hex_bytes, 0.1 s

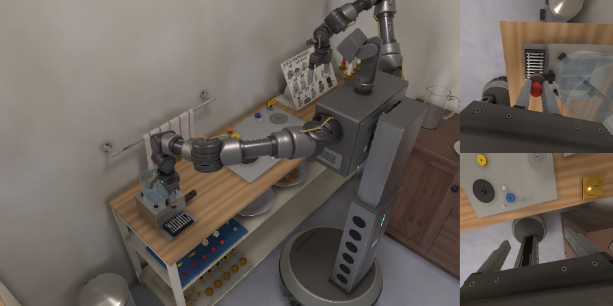R 379 917 1563, 0 100 0, 72 0 70, 110. L -284 1164 1051, 1 100 -1, -54 1 84, 21. Base. Camera 2094, -2 66 75, 100 4 0

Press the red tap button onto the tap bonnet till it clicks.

7FE8048038008008000007FB7E17CB800800800FF1800800800
